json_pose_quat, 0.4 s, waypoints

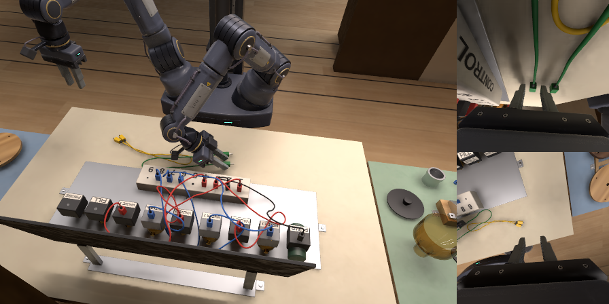R 372 -387 254, -1 0 -100, -21 -98 0, 31. L 416 78 19, -11 69 -71, -99 -16 0, 31. Base. Camera 1043 158 797, -65 -7 -75, -14 99 3
{"right": {"position": [0.372, -0.387, 0.254], "rotation": [0.000, -0.995, 0.103, 0.007], "gripper": 0.031}, "left": {"position": [0.416, 0.078, 0.019], "rotation": [0.245, -0.705, 0.600, 0.290], "gripper": 0.031}, "base": [0.000, 0.000, 0.000]}

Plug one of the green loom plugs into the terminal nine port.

{"left": {"position": [0.416, 0.077, 0.019], "rotation": [0.244, -0.705, 0.600, 0.289], "gripper": 0.000}}
